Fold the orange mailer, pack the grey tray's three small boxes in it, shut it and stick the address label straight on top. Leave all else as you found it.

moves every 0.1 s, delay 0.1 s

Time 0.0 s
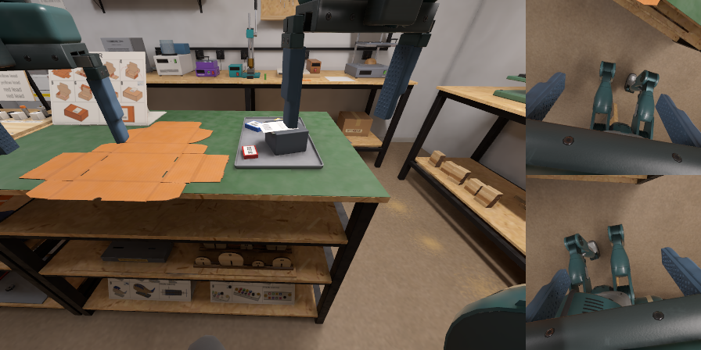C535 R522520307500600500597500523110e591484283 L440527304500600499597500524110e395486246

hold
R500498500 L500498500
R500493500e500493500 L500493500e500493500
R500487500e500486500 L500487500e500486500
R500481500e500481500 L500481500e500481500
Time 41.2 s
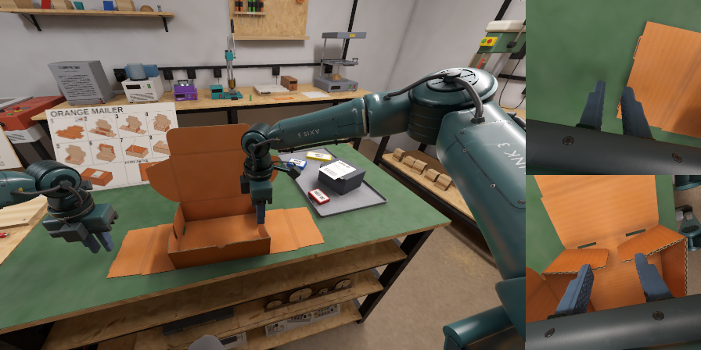C535 R498600345500600498514498401051e564520321 L400609324497600499598503518011e376531258

hold
L500512502
L500522502
L502523502
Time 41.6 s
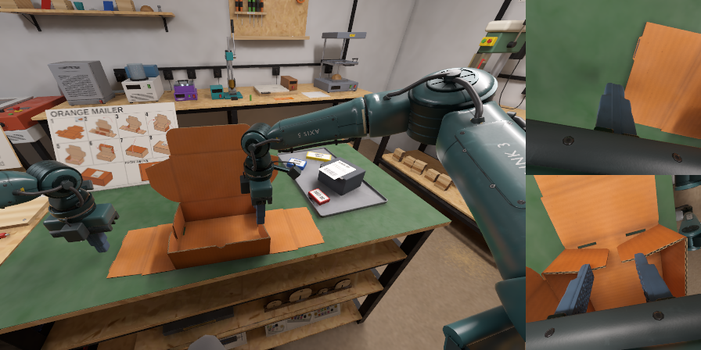C535 R498600345500600498514498401051e564520321 L400612324497600499598503518000e376533260

L504517503
L505509503
L505503502
L506502502
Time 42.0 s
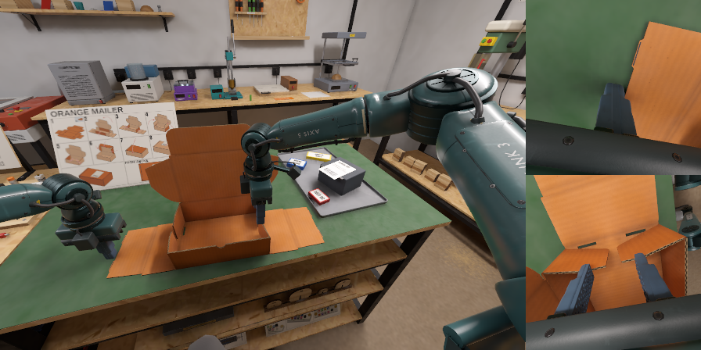C535 R498600345500600498514498401051e564520321 L401618324497600499598503518000e377535261

L505501503
L504499502500500496500
L503495502501500492500
L503491502502497487500
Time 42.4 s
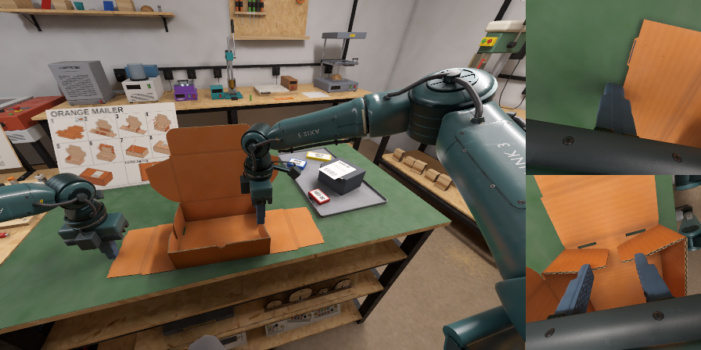C535 R498600345500600498514498401051e564520320 L402617324500600499598500518000e376535260

L504489502503494484500
L505488502502492481500
L507487502501490479500e492504484
L509488502501489478500
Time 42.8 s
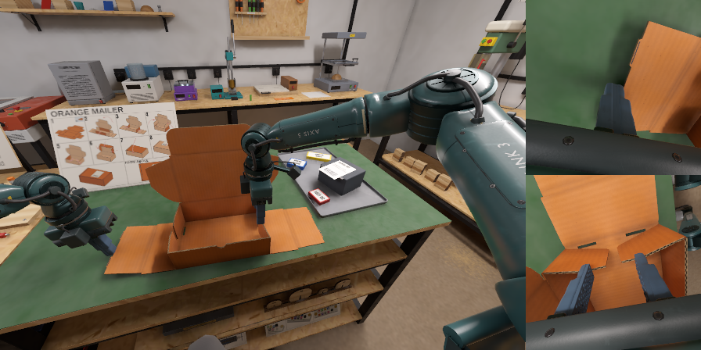C535 R498600345500600498514498401051e564520321 L403612324524597504593476527000e372537253

L512488503500490478500
L518488504500492477500
L526488505500493476500
L531490507501496478500
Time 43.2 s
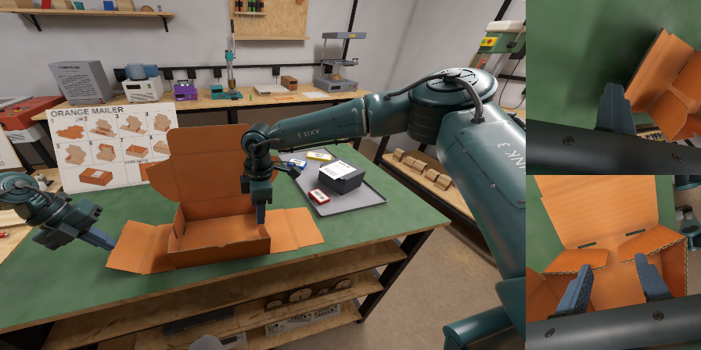C535 R498600345500600498514498401051e564520321 L409606325553584509576448539000e370542249

L531496508502499483500
L523516506502500490500
L517532504501500496512e504513508
L512518503
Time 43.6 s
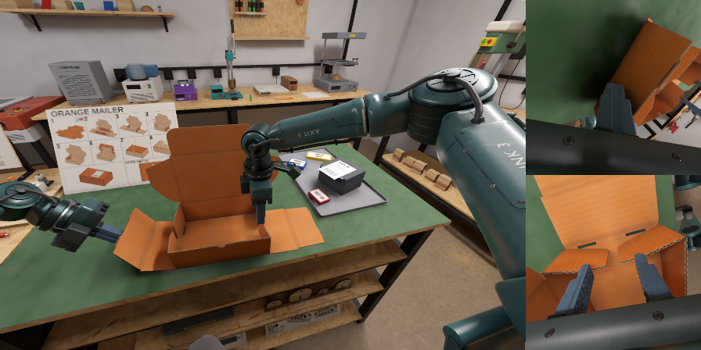C535 R498600345500600498514498401051e564520321 L419608327568572512563433539000e371547251

L512495502500500500540
L509487500500500500540
L506491498500500500534
L503497498
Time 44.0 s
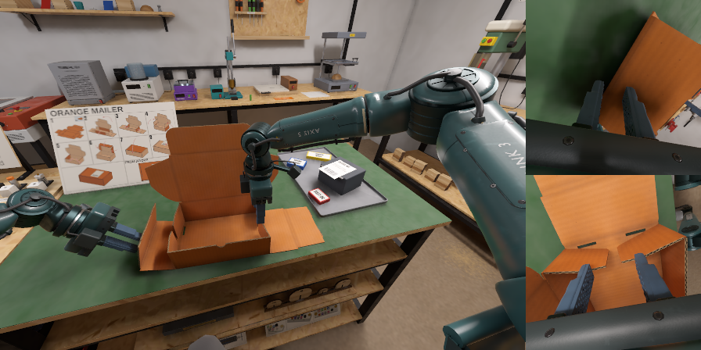C535 R498599345500600498514498401051e564520320 L422608327569571513563433539029e371545250

hold
hold
hold
L511495504
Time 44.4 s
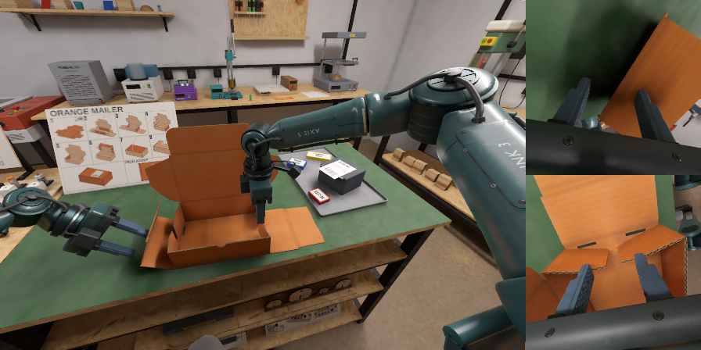C535 R498599345500600498514498401050e564520320 L423606326569571513562433539054e371545249

L522490506500501499500
L529488509502503499500
L529490509504504501500
L530491511505506504500e508490518
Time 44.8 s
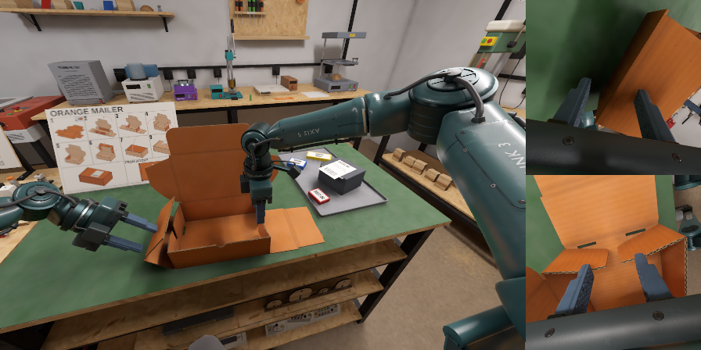C535 R498599345500600498514498401051e564520321 L432602328570570512563431536054e372544253

L529493511505508508500
L526494511504509515500
L522497509503509522500
L518501509500508526500
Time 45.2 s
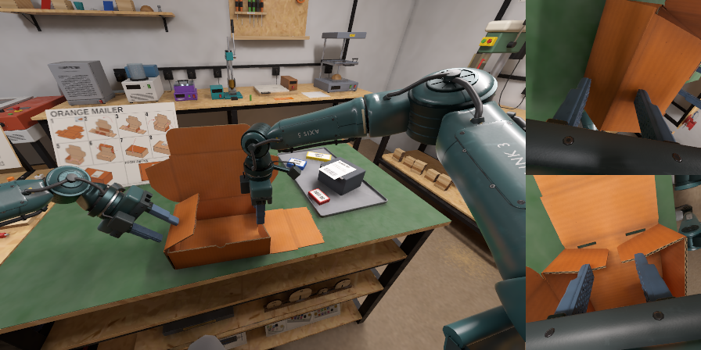C535 R498600345500600498514498401050e564520321 L443599331559580510577440523054e378536263

L516507508499506526503
L510516506499503515503
L503523503500501504493
L497522502499500506500
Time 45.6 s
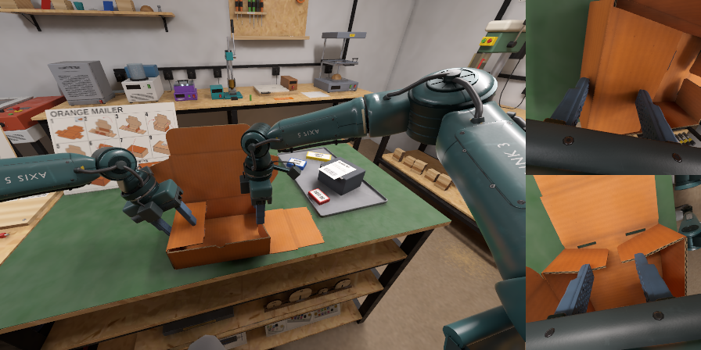C535 R498600345500600498514498401051e564520321 L449602333535593506592464517057e386531273

L495516503498500513490
L496517506501499515500e517489514
L496521510506498514495e516490512
L496522510507498515500
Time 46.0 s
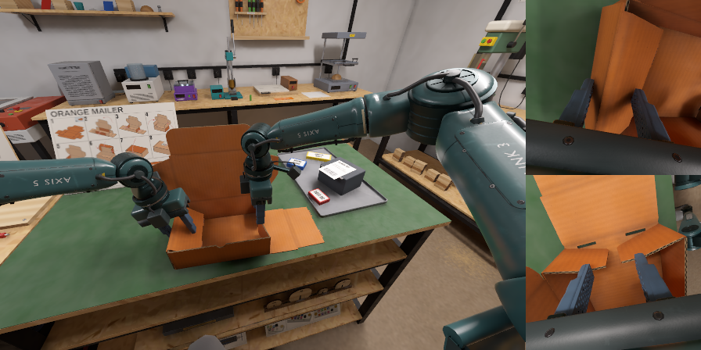C535 R498600345500600498514498401050e564520321 L447609334518598508597481517043e393527278

L496521509507499517495
L494514508507499514500
L493508506508499508487
L491502506508499504500
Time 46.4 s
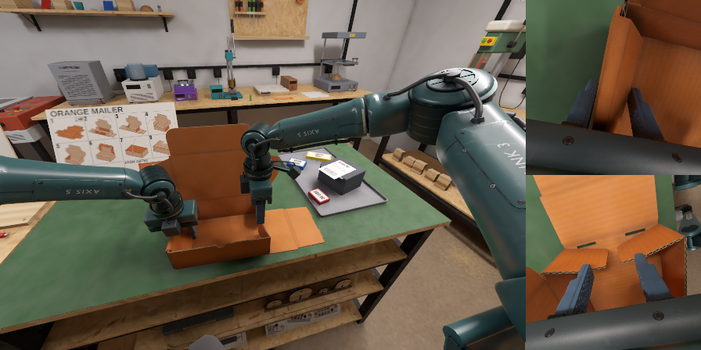C535 R498600345500600498514498401050e564520320 L445615337498598519598499518033e399524282

L490499505507500502490e492499494
L491498506505500502490e492502495
L492497505503499502490e496499497
L494497504502499501490
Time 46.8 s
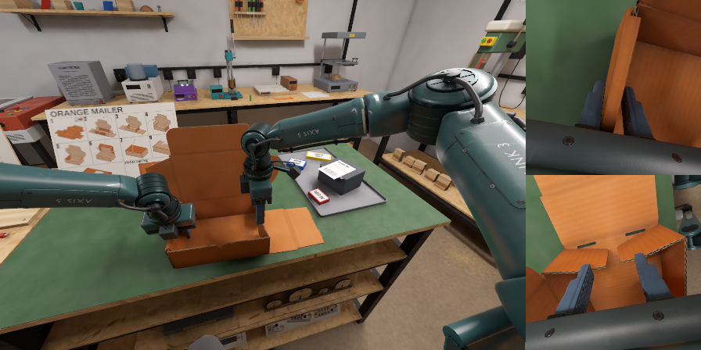C535 R498600345500600498514498401051e564520321 L443615338496596527598499517018e397524280

L496498504501499501492
L498499504500500501493
L499499504500500501495
L499499504500499500495
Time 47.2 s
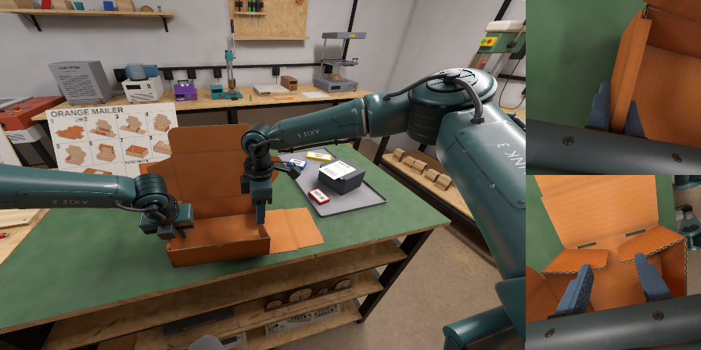C535 R498600345500600498514498401051e564520321 L442614338495596528599500517009e397524280

L499499504500499500495
L499500504502499500507
L499500504507499501500e495504497
L500501504514499502500e489510494
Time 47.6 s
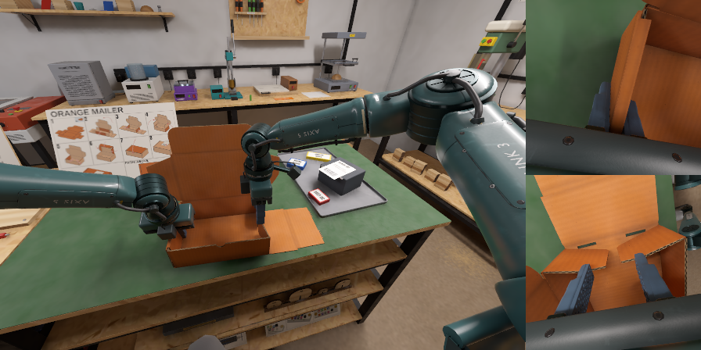C535 R498600345500600498514498401051e564520321 L442614338494595532598500517010e396524280

L500505503516499503500
L500509501514499503500
L501512499508499501500
R505518499498500498497 L501516497
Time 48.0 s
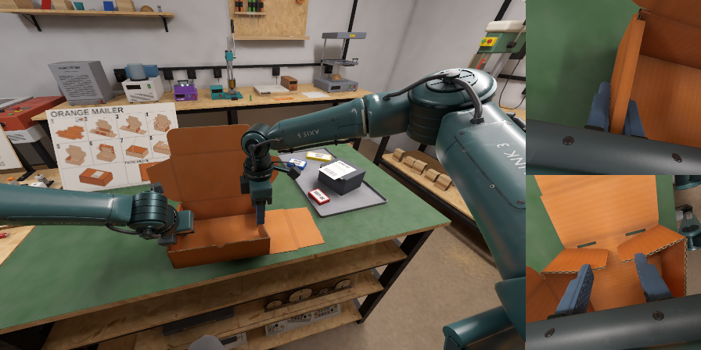C535 R498600345500600498514498401051e564520321 L442614340492588547598500518010e394527278

L501517497502500501500
R504518499
R504518499
R504519499 L501515497
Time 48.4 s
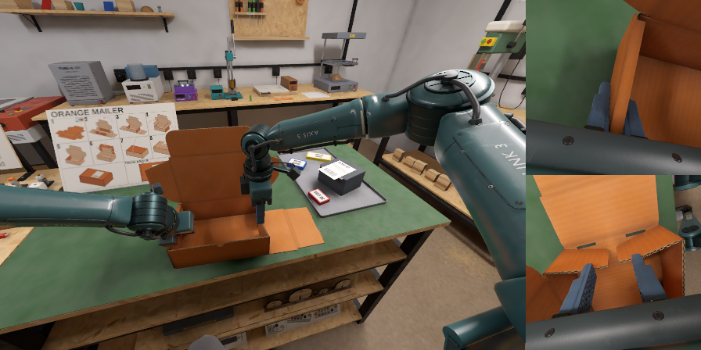C535 R498600345500600498514498401044e564521321 L442614340492588548598499518010e394527279

L501509497
L501502497
L501501497
L501501499
hold
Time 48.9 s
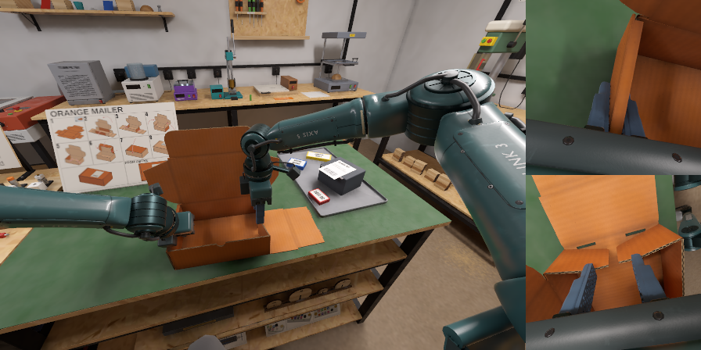C535 R498600345501600498514497401043e564520321 L442614339492587548598499518010e393527278

hold
R507499500499497499500 L501504501501500501490
R510482500499492499460 L500506501
R515477503500479501460
